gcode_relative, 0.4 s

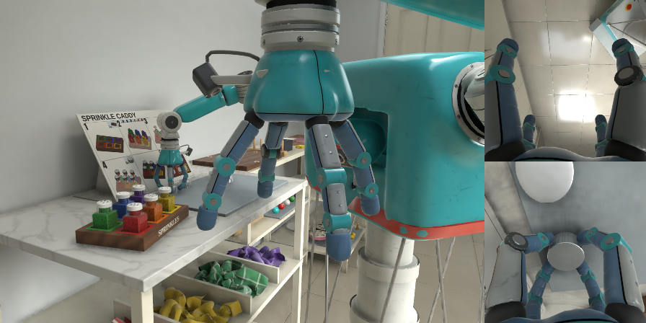R 421 -554 29, -1 1 -100, 12 99 1, 41, tips 0 -27 123, 27 0 123, 0 27 123, -26 0 123. L 394 372 240, 0 0 -100, 0 -100 0, 126, tips 0 73 123, 73 0 123, 0 -73 123, -73 0 123. Base. Camera 515 646 335, -27 -95 -18, -96 27 1

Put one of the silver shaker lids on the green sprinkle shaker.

T1 G91 G1 X7.8 Y13.7 Z53.1 A-0.4 B0.0 C14.4 S20.2
T1 M100 (thumb) 0.0 22.8 -10.2
T1 M100 (index) -26.2 0.0 -15.5
T1 M100 (middle) 0.0 -29.1 -16.0
T1 M100 (ring) 28.8 0.0 -16.3
